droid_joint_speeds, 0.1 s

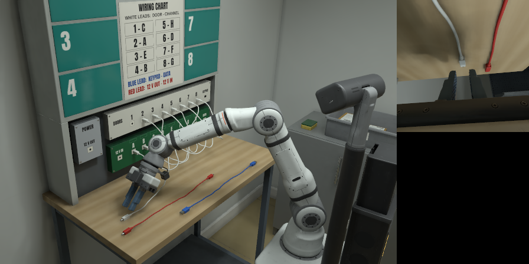R joints -32 22 93 46 46 -79, 528 433 47, 7 66 -75, -99 11 0, 22. Torso joints 289. Base. Camera -236 1134 774, 52 -75 -41, -81 -58 2

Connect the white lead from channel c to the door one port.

[-0.05, 0.14, 0.04, 0.12, -0.12, -0.17, 0.80, 0.001, 0.000, 0.000, 0.00]
